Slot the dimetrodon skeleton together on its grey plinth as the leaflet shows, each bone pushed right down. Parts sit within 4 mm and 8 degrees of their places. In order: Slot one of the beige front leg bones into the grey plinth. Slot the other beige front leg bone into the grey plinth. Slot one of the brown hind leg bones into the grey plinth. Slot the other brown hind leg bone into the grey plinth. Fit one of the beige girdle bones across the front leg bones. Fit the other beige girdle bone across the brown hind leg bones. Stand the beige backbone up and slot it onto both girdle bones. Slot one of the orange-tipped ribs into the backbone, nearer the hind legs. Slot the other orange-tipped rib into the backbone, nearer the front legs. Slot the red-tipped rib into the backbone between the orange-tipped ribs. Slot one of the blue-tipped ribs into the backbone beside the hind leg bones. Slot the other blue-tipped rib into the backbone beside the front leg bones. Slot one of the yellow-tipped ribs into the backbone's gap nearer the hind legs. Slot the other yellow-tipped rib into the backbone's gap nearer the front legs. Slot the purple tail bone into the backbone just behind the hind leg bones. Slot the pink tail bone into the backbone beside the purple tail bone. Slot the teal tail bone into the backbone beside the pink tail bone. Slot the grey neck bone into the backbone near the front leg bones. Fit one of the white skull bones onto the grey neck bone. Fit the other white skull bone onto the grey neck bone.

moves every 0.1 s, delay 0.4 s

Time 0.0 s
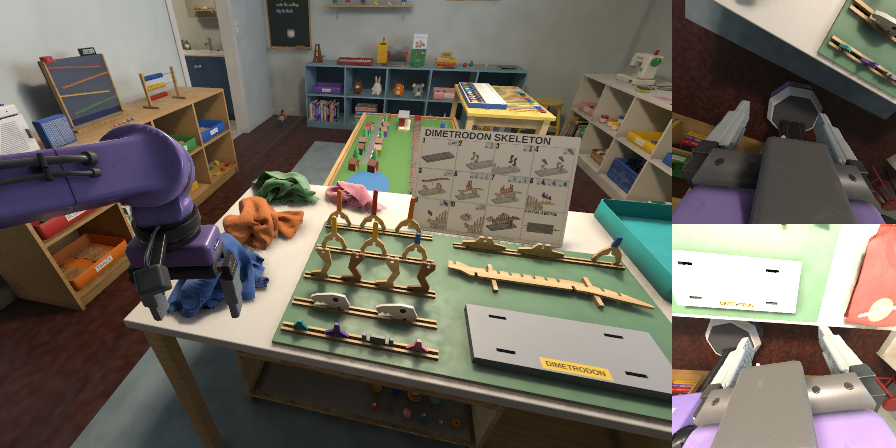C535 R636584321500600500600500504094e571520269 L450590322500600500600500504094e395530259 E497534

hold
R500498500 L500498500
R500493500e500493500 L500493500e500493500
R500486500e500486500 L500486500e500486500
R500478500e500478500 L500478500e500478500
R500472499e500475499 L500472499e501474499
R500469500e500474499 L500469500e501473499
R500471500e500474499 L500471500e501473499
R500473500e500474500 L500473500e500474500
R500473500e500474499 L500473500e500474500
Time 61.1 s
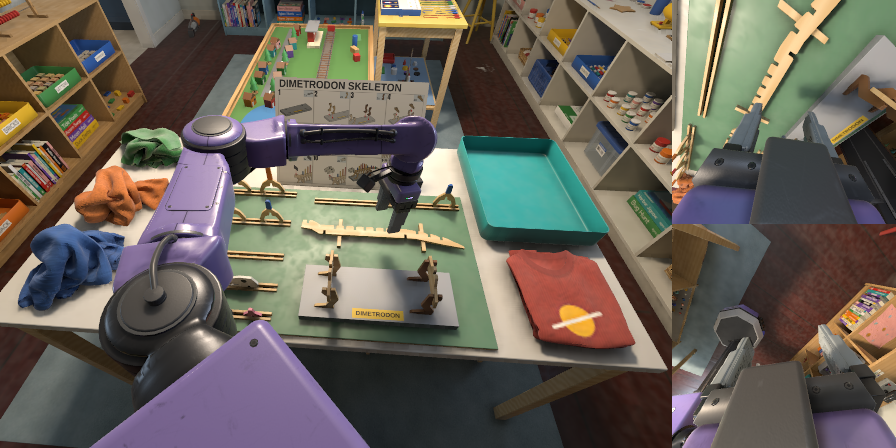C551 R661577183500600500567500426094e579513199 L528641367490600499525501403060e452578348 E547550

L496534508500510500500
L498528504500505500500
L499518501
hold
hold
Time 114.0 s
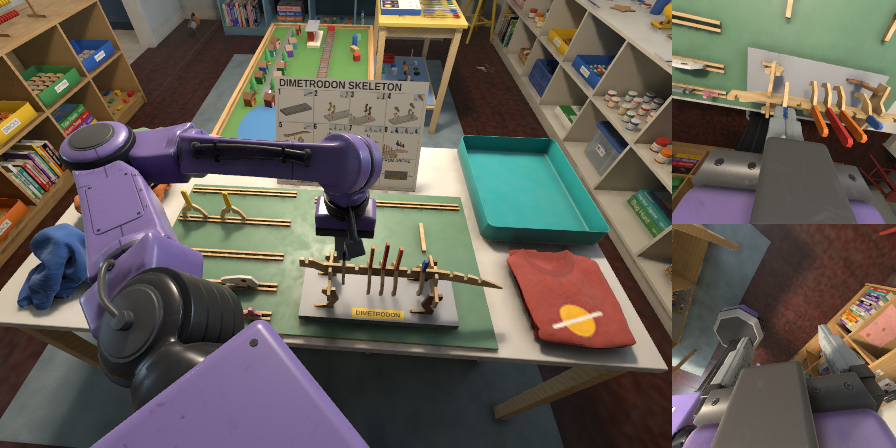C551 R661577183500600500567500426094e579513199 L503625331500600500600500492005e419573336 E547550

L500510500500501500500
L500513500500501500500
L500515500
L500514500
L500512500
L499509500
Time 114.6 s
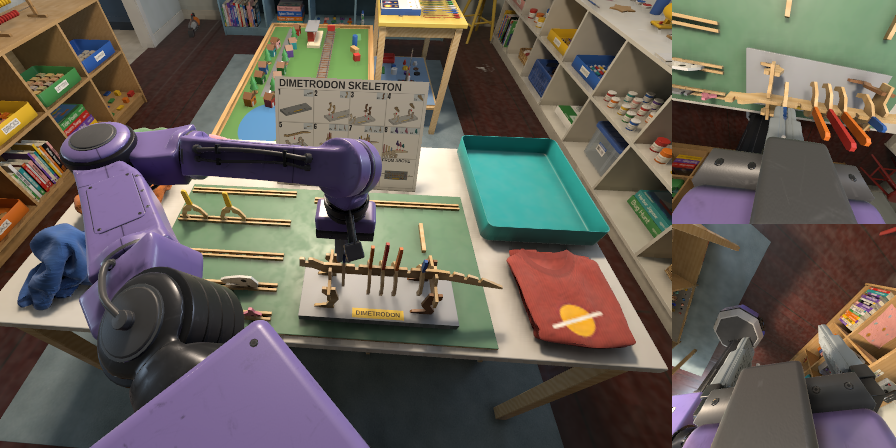C551 R661577183500600500567500426094e579513199 L503628331500600500600500491005e419573336 E547550

L499508500
hold
hold
hold
L499504501
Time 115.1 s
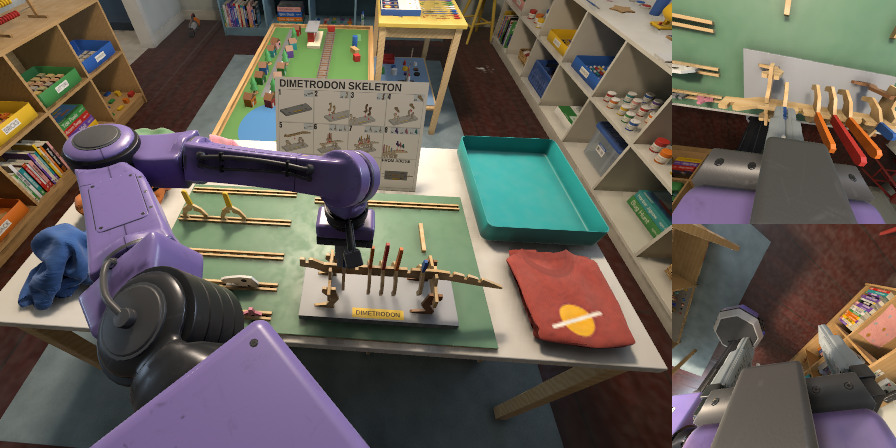C551 R661577183500600500567500426094e579513200 L503632332500600501600500491005e419574336 E547550

L499502500
L500499500
L500496500
hold
hold
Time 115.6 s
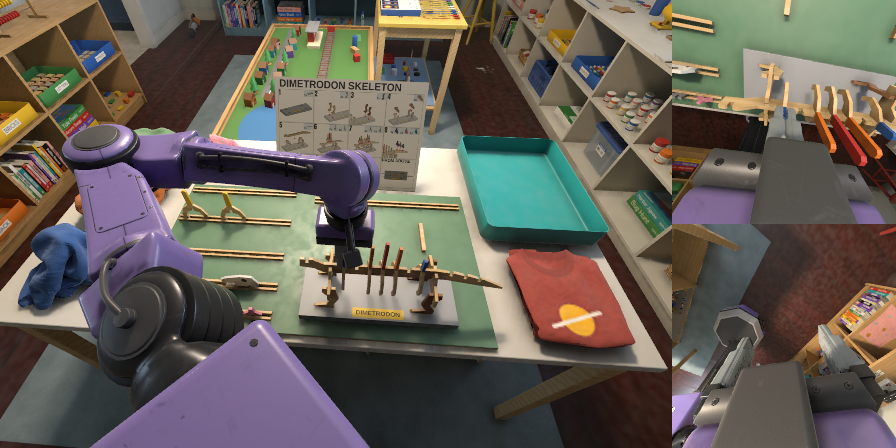C551 R661577183500600500567500426094e579513200 L503632332500600501600500491005e419574336 E547550

hold
hold
hold
hold
L500501499
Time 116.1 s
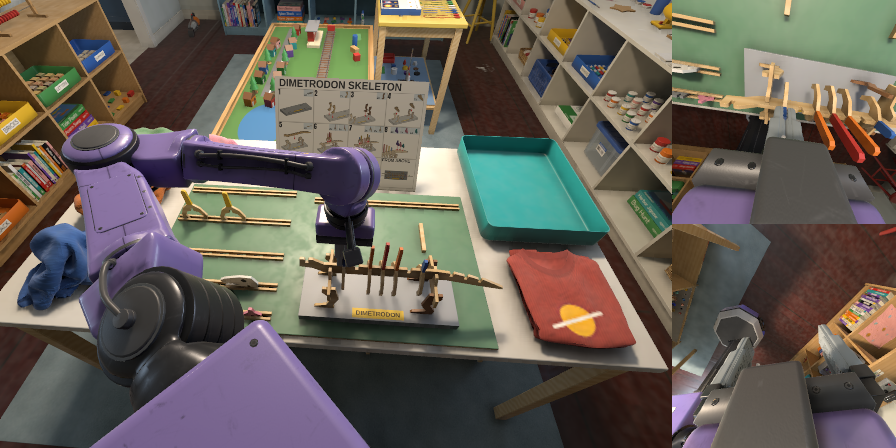C551 R661577183500600500567500426094e579513199 L503631331500600500600500491005e419573336 E547550

L500503499
L500506499
L500507500
L500507500
hold
L499507500
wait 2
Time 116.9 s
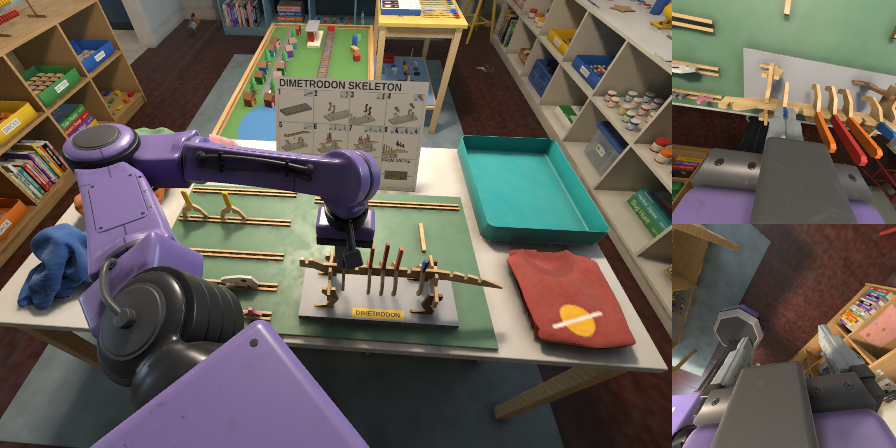C551 R661577183500600500567500426094e579513200 L503632331500600501600500491005e419574336 E547550

hold
L500505501499500501510
L500501501499500501508
L500493501
L499479501500501500500
L492466504500505500500
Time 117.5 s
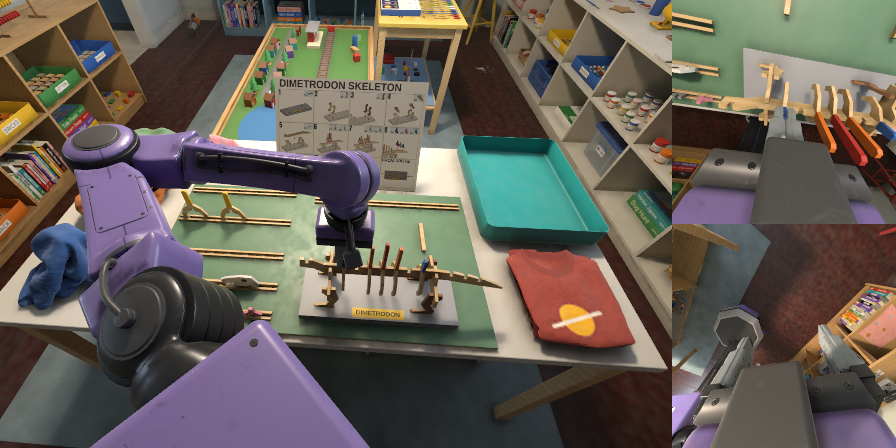C551 R661577183500600500567500426094e579513200 L503632331500600501600500491005e419574336 E547550

L484457510500510500500
L476458518500516500500
L469464524500520500500
L464472528500523500500
L461477529500524501500
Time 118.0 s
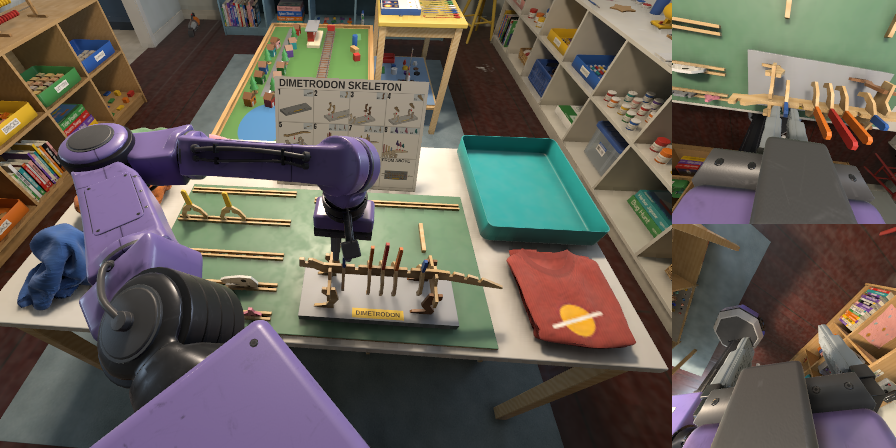C551 R661577183500600500567500426094e579513200 L501624332500600500599500487013e418573335 E547550

L460483530500524501500
L459487532500524501500
L457492533500524501500
L456496533500524501500
L456501532500524501500e489511482
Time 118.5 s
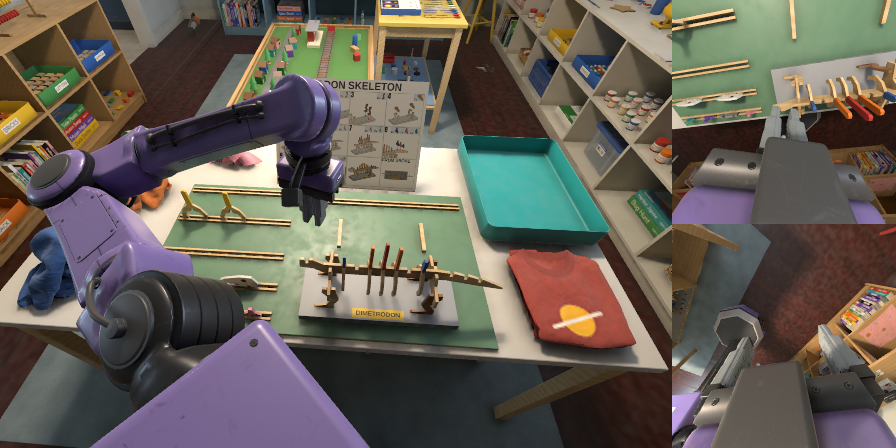C551 R661577183500600500567500426094e579513199 L487610343501600500590500457013e409579327 E547550

L457504532500524501500e488506482
L457508532500524501500e489503483
L457511532501524501522e491503485
L458515532501524501500e493507487
L459518531501524501500e496509490
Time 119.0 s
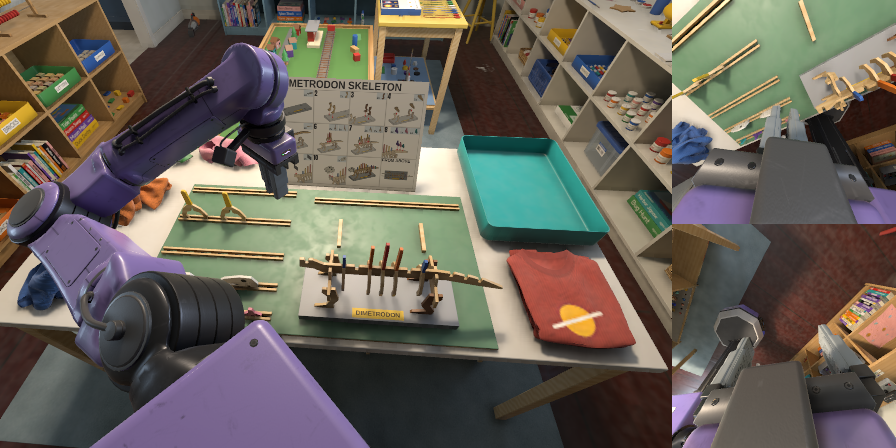C551 R661577183500600500567500426094e579513199 L469608357501600500569499428013e402586319 E547550

L460522530500524500500
L461525529500524500500e500515493
L463529527500524500500
L465532526501524501500
L467537525501523501500
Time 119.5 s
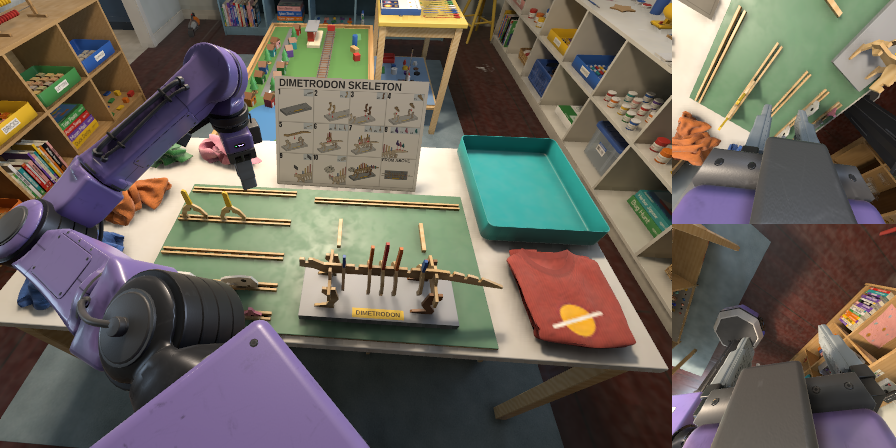C551 R661577183500600500567500426094e579513199 L451613371500600500539500408035e399588312 E547550

L470542523501521501500
L475546518501516501500
L482546513501510500500e513532496
L490538507501505500500
L496527503
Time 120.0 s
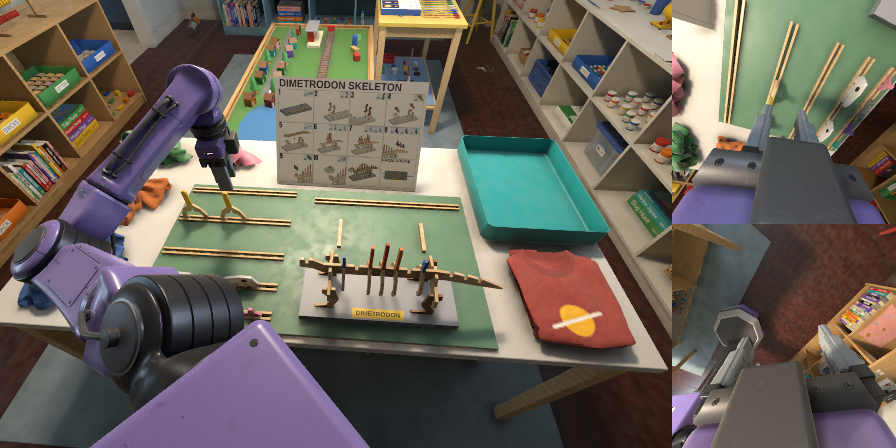C551 R661577183500600500567500426094e579513199 L436627383500600499505499400035e400596311 E547550

L499515501
hold
hold
hold
L500500500500500500465
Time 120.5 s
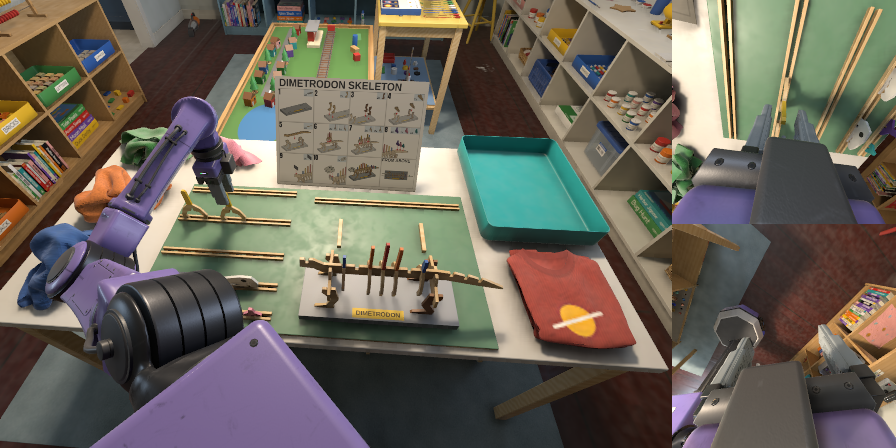C551 R661577183500600500567500426094e579513199 L430643387500600500492500400035e405607309 E547550

hold
hold
hold
L500498500
L500492500
L501484500
